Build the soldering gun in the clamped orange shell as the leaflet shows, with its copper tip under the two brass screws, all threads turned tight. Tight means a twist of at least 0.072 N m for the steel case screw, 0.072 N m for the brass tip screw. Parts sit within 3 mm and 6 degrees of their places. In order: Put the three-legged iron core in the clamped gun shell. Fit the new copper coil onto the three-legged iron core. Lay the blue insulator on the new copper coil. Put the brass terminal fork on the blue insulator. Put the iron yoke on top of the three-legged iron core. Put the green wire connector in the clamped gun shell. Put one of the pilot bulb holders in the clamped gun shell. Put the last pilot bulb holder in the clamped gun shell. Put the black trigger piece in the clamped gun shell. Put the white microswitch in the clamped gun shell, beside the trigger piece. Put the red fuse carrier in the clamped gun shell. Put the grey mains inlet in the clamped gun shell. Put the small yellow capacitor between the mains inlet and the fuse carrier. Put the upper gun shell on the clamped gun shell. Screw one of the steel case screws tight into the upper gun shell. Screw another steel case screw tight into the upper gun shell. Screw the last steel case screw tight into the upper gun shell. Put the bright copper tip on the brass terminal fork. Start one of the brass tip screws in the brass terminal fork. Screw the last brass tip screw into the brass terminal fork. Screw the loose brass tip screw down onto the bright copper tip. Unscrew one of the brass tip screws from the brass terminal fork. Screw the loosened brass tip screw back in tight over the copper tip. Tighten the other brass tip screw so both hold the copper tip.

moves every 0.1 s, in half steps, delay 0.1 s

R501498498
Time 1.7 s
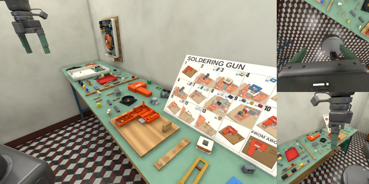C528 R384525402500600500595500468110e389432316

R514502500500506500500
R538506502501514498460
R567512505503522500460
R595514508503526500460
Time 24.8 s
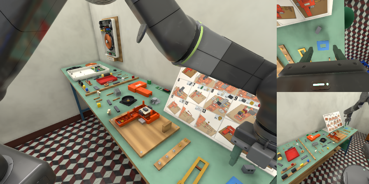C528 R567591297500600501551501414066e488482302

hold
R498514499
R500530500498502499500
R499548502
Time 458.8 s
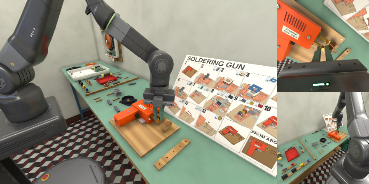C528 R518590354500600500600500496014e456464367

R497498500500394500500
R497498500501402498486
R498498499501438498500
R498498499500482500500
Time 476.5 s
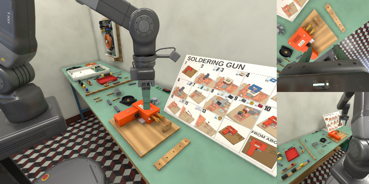C528 R505563344500600500502500400071e435446362

done
